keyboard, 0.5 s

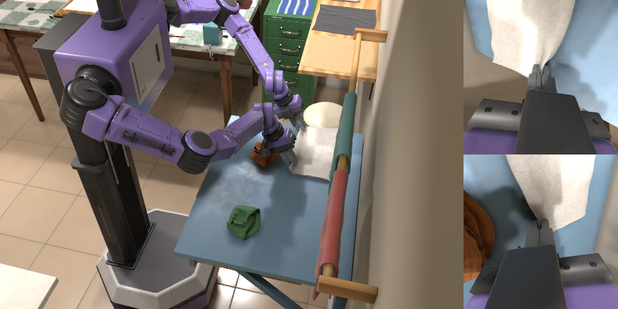R 169 1055 1048, 48 87 -13, 84 -50 -23, 5. L 217 1055 1225, 49 87 -12, -84 50 22, 5. Base. Camera 1865, -2 70 72, 100 3 0

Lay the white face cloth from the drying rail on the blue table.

R> a10 f8 w3 x1 L> a10 f8 w3 x1
